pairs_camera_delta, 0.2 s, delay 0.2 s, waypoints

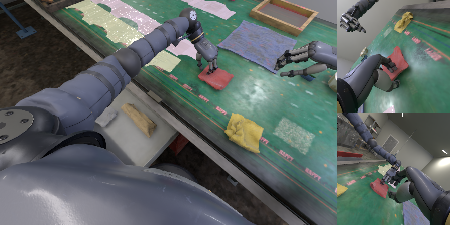R 378 -142 456, -51 15 85, -73 -61 -33, 21, tips 15 29 124, 23 65 125, 6 65 125, -10 40 66, -21 39 60. L 173 -203 651, 17 47 86, -72 -53 44, 30, tips 15 -24 124, 24 -68 125, 6 -68 126, -10 -41 65, -21 -40 59. Base. Head 22 62. Camera 1348, 0 -47 -88

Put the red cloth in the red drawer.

R: position x=+0 y=+0 z=+0 thumb thumb_x=+0 thumb_y=+0 thumb_z=+0 index index_x=+0 index_y=+0 index_z=+0 middle middle_x=+0 middle_y=+0 middle_z=+0 ring ring_x=+0 ring_y=+0 ring_z=+0 little little_x=+1 little_y=+0 little_z=-1 | L: position x=+4 y=+4 z=+0 rotation rx=-0.2 ry=+0.1 rz=+0.0 grip=-12 thumb thumb_x=+0 thumb_y=-6 thumb_z=+0 index index_x=+0 index_y=+6 index_z=+0 middle middle_x=+0 middle_y=+6 middle_z=+0 ring ring_x=+0 ring_y=+0 ring_z=+0 little little_x=+1 little_y=+0 little_z=-1 | base forward=+0 left=+0 turn_left=+0.0
